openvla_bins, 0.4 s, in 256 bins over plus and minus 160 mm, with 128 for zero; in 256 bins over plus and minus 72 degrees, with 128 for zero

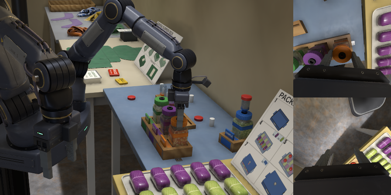R -202 156 917, -3 92 39, 47 -33 82, 76. L 116 80 1398, -3 92 39, -1 39 -92, 58. Base. Camera 742, 3 -92 -39

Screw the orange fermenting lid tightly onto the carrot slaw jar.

128 128 128 128 128 128 175 128 128 128 128 136 131 109 128 128 128
